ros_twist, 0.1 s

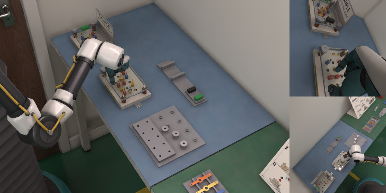R 437 -287 85, -1 1 -100, 88 48 0, 18, tips 15 23 124, 15 68 125, 6 44 74, -10 40 66, -21 39 59. Base. Camera -386 -980 1145, 56 38 -74, 56 -83 -1

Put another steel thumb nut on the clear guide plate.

twist: {linear: {x: -0.045, y: -0.231, z: -0.001}, angular: {x: 0.01, y: 0.01, z: -0.06}}
gripper: {position: 0.019}
thumb: {thumb_x: 0.000, thumb_y: 0.000, thumb_z: 0.000}
index: {index_x: 0.000, index_y: 0.000, index_z: 0.000}
middle: {middle_x: 0.000, middle_y: 0.000, middle_z: 0.000}
ring: {ring_x: 0.000, ring_y: 0.000, ring_z: 0.000}
little: {little_x: 0.000, little_y: 0.000, little_z: 0.000}
cmd_vel: {linear: {x: 0.000, y: 0.000}, angular: {z: 0.00}}
